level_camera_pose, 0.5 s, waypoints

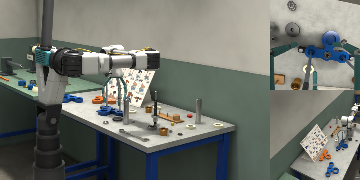R -104 558 2337, 0 100 1, -29 -1 96, 121, tips 0 -66 200, 58 34 200, -59 34 200. Base. Camera 644, 0 21 98, 100 -1 0
R474640834500600501471499596121t500500500i500500500m500500500 B500500500

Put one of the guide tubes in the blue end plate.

R480628817500600500470500595079t500523500i480488500m519488500
